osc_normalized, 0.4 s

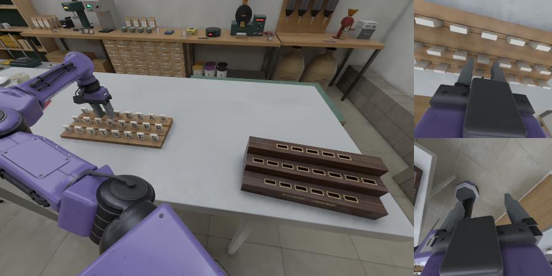R 431 -520 1386, 0 0 -100, -17 -99 0, 94. L 179 762 1134, 0 1 -100, 61 -79 -1, 42. Base. Head 45 46. Camera 107 57 1556, 49 49 -72, 71 -71 0

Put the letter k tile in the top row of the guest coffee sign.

[0.000, 0.000, 0.000, 0.000, 0.000, 0.000, -1.00, -0.001, -0.009, -0.143, -0.010, -0.010, -0.014, 0.11, 0.000, 0.000, 0.000, 0.000, 0.000]
